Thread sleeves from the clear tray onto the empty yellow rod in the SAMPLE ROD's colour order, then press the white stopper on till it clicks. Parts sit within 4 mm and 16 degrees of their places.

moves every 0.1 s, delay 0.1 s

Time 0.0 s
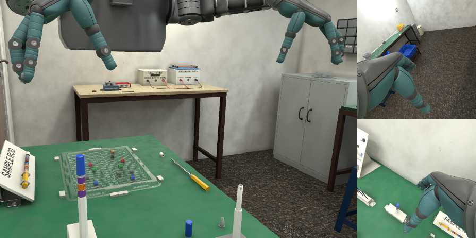C514 R462509362523596486418512444096t515488623i521606624m504606625r487607622e392425405 L572506419501599489402503518096t515512623i521394624m504394625r487393622e587456511

hold
B496500500
B486500500
B472500500
B458500500
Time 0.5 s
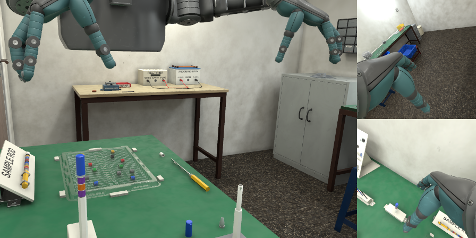C514 R460509366523596486418512444096t515488623i521606624m504606625r487607622e389425410 L570505424501599489402503518096t515512623i521394624m504394625r487393622e585456516

B447500500
B439500500
B435499500
B435499499
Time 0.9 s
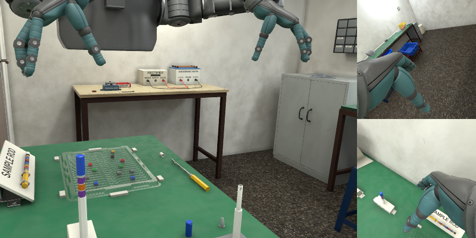C514 R450509389523596486418512444096t515488623i521606624m504606625r487607622e379425432 L560505446501599489402503518096t515512623i521394624m504394625r487393622e575456538

B438500499
B445500500
B454500500
B466500500
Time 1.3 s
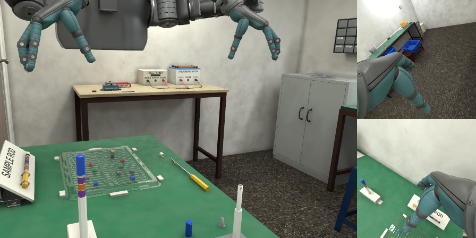C514 R440509411523596486418512444096t515488623i521606624m504606625r487607622e370425453 L550506468501599489402503518096t515512623i521394624m504394625r487393622e565456559

B480500500
hold
hold
hold
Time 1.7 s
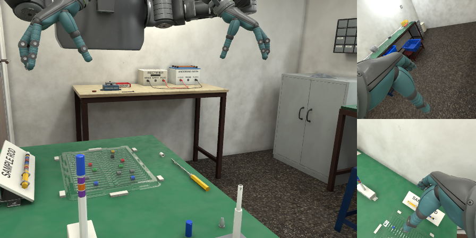C514 R438509415523596486418512444096t515488623i521606624m504606625r487607622e368425458 L548506472501599489402503518096t515512623i521394624m504394625r487393622e563456564

hold
hold
hold
hold
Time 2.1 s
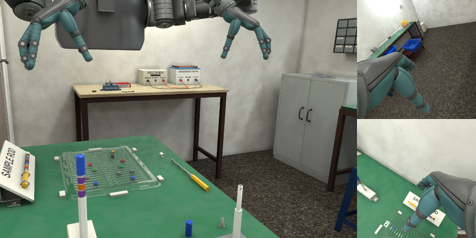C514 R438509415523596486418512444096t515488623i521606624m504606625r487607622e368425458 L548506472501599489402503518096t515512623i521394624m504394625r487393622e563456564

hold
Ri498500500m500487500r500495501
Ri496500500m500461491r500472499
Ri495500500m501444468r501440477
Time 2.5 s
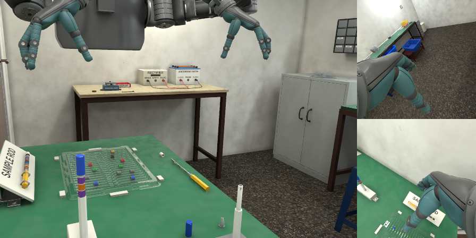C514 R438509415523596486418512444094t515488623i519605624m504589624r487597623e368425458 L548506472501599489402503518096t515512623i521394624m504394625r487393622e563456564

Rm502455454r502442452
Ri498500500m502478461r505469452
Rm501495480r502493469
Rr500500489
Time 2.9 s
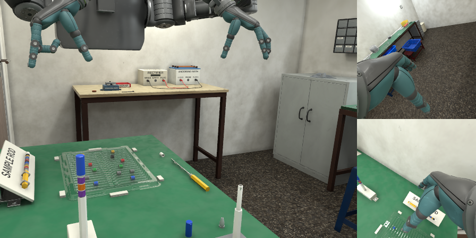C514 R438509415523596486418512444072t515488623i516605624m506544576r490540571e368425458 L548506472501599489402503518096t515512623i521394624m504394625r487393622e563456564

Rm500500498r500500495
Lt502499500i500499499
Lt527482502i501494497m500494499r500498500
Lt554452492i503477488m500480496r499489496
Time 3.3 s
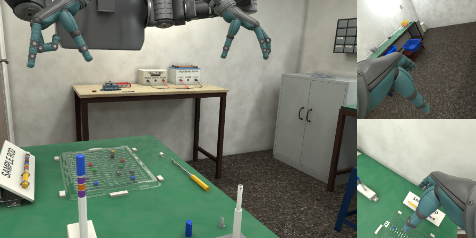C514 R438509415523596486418512444072t515488623i515606624m506544574r490540566e368425458 L548506472501599489402503518096t523508624i521393623m504392625r487392622e563456564

Lt556425473i504470481m500466488r497476488
Lt524412456i504474480m500467484r496472483
Lt488429459m500480486
Lm501490491r498490492
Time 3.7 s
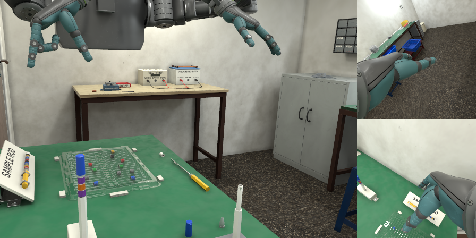C514 R438509415523596486418512444072t515488623i515606624m506544574r490540566e368425458 L548506472501599489402503518040t574413583i526361602m504354610r484363606e563456564

Lt484485492i500500499m501494494r499495495
Lt495497499i499513509m500503502r500499499
Lt502502502i498536513m500526514r501514509
Lt501503503i498548505m500549512r503539513
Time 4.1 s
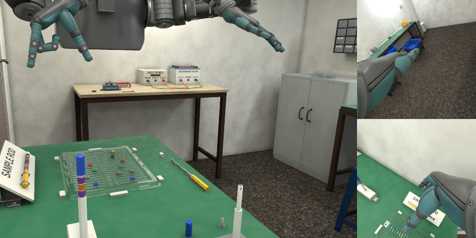C514 R438509415523596486418512444072t515488623i515606624m506544574r490540566e368425458 L548506472501599489402503518016t559399576i525376611m504359612r483363605e563456564

Lt501503503i498542495m500552501r503551505
Lt502503502i499522493m500535494r502544493
Lt505504501
Lt504503501i500503498m500507497
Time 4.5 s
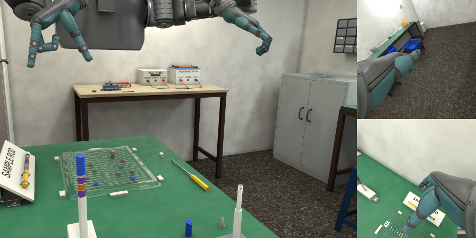C514 R438509415523596486418512444072t515488623i515606624m506544574r490540566e368425458 L548506472501599489402503518000t562402579i523418606m505412613r486420607e563456564

hold
R501500500500501500500t500509502i500492502 L500500500500501500500i500507495m500508494r501506495
R504500502500505499500t500512501i500489501e503504497 L499500499499502500500m500508494r501507495
R509501504501510498500t500513501i500487501e507511493 L498502497498505500500t498499500i500506496m500507495r500506496
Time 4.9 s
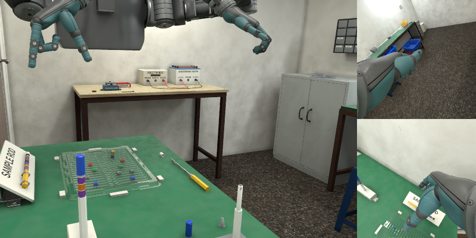C514 R439509415523596485416512447061t515495625i515598626m506544574r490540566e368426457 L548506472501599489402503520000t564404580i523424601m505421607r487426602e563456564

R514504505502517496500t500510497i500489494e515514492 L497506495496508500500t501500500i500501501m500501501r500501501
R519508506503524494500t500510492i500488487 L496510493495511500500t501500500
R523511508503528493500t500512484i500488483 L495514492494513500500r500499502
R525513509503530493500t501509485i501490488 L495516491493514500500
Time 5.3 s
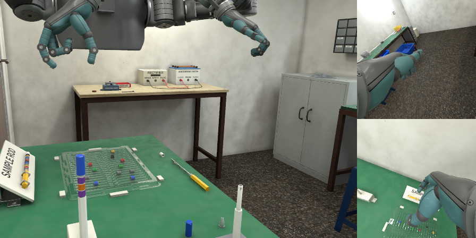C514 R446512418525595482405520475036t516511616i516580613m506544574r490540566e377431455 L547509469499598482406505533000t565404580i523425602m505422608r487427603e564459567

R525515509504531492500t501511490i501490495 L494518491493515500500
R525516509504532492500t501511496i501490499 L494518490493515500500
R525516508504532492500t501510499i502489500 L494519490493515500500
R526516508504531491500t501509500i501495500 L495519491493515500500
